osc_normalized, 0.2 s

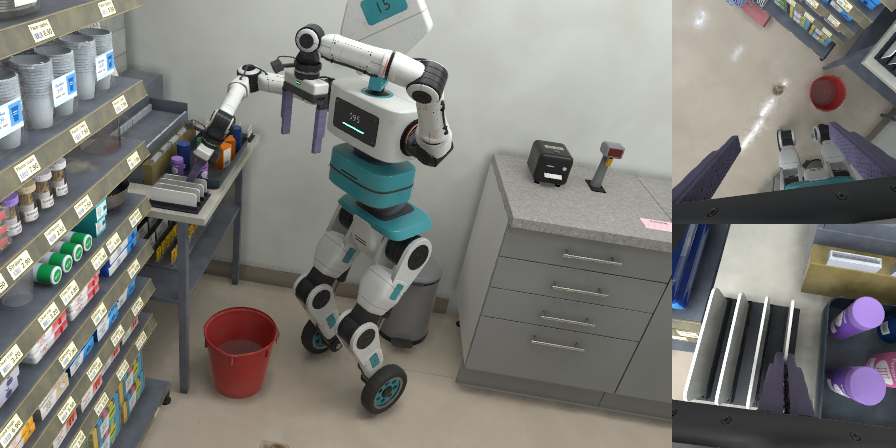R 501 -386 46, 29 -29 -91, -71 -71 0, 3. L 428 107 381, 0 0 -100, 0 -100 0, 128. Base. Camera 1307 1252 952, -59 -64 -49, -78 62 12

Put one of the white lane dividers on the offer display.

[0.000, 0.000, 0.168, 0.000, 0.000, 0.000, 1.00, 0.000, 0.000, 0.000, 0.000, 0.000, 0.000, -1.00, 0.000, 0.000, 0.000]
